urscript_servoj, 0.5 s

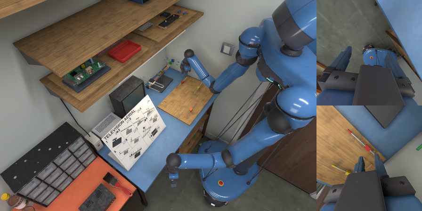R joints 52 15 108 0 -113 -68, 356 -571 125, 10 -13 -99, 27 -95 15, 30. L joints 6 17 96 0 -113 -6, 528 261 76, 0 0 -100, 0 -100 0, 94. Torso joints 683. Base. Camera 581 631 1196, 1 -63 -77, -100 4 -4
servoj([0.9103, 0.2534, 1.8868, -0.0010, -1.9809, -1.1901]) # right
rq_move(174) # right
servoj([0.0995, 0.2995, 1.6676, -0.0007, -1.9658, -0.0999]) # left
rq_move(0) # left
set_torso([0.683])
set_base([0.000, 0.000, 0.0000])

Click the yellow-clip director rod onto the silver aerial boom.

servoj([0.9781, 0.0524, 2.0397, -0.0009, -1.9797, -1.6316]) # right
set_base([0.000, 0.000, 0.0001])
